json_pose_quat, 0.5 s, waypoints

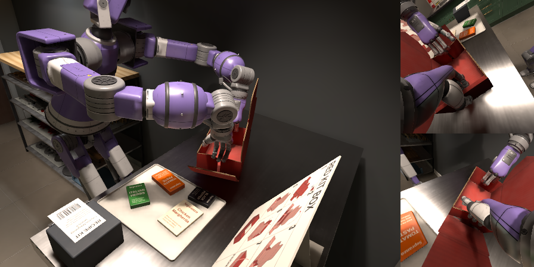R 578 -96 72, 0 -31 -95, -11 95 -31, 0, tips 64 95 80, 23 81 105, 4 84 111, -13 78 106. L 537 159 55, -3 22 -97, -17 96 23, 9, tips 16 -41 122, 23 -66 125, 6 -66 124, -10 -41 62. Base. Camera 818 -703 558, -37 78 -50, 89 46 5
{"right": {"position": [0.578, -0.096, 0.072], "rotation": [0.010, 0.056, -0.986, 0.156], "gripper": 0.000, "thumb": [0.064, 0.095, 0.080], "index": [0.023, 0.081, 0.105], "middle": [0.004, 0.084, 0.111], "ring": [-0.013, 0.078, 0.106]}, "left": {"position": [0.537, 0.159, 0.055], "rotation": [0.007, 0.086, -0.990, -0.114], "gripper": 0.009, "thumb": [0.016, -0.041, 0.122], "index": [0.023, -0.066, 0.125], "middle": [0.006, -0.066, 0.124], "ring": [-0.010, -0.041, 0.062]}, "base": [0.000, 0.000, 0.000]}

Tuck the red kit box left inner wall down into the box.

{"right": {"position": [0.577, -0.101, 0.060], "rotation": [0.017, 0.056, -0.983, 0.175], "thumb": [0.065, 0.096, 0.079], "index": [0.025, 0.082, 0.107], "ring": [-0.015, 0.081, 0.108]}, "left": {"position": [0.538, 0.159, 0.055], "rotation": [0.008, 0.085, -0.990, -0.114], "gripper": 0.000, "thumb": [0.017, -0.054, 0.117], "index": [0.022, -0.057, 0.123], "middle": [0.006, -0.058, 0.122], "ring": [-0.010, -0.042, 0.061]}}
